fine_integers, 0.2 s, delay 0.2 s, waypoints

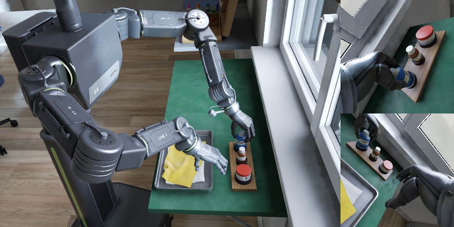R 500 -66 137, 0 0 -100, 93 36 0, 65, tips 12 0 104, 18 78 106, 4 78 106, -11 79 102, -23 80 90. L 560 167 77, 0 0 -100, -97 25 0, 33, tips 13 -15 105, 18 -60 106, 4 -61 106, -10 -54 102, -23 -56 92. Base. Camera 693 -741 901, -33 72 -61, 93 36 -9
49991,-6626,13663,17815,25867,-9,6532,1233,15,10445,1752,7779,10561,363,7836,10551,-1078,7874,10238,-2348,7982,8992,56017,16694,7715,-19266,24789,40,3349,1279,-1454,10462,1753,-6029,10593,355,-6099,10564,-1025,-5357,10218,-2349,-5574,9196,0,0,0

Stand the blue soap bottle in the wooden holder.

49869,-6726,13745,17842,25878,-67,6575,1207,29,10439,1748,7792,10559,270,7788,10538,-1071,7829,10232,-2281,7966,8984,56032,16658,6750,-19258,24787,29,1890,1351,-3330,10073,1693,-4880,10318,440,-5469,10331,-1025,-5346,10216,-2342,-5561,9194,3,-59,-5
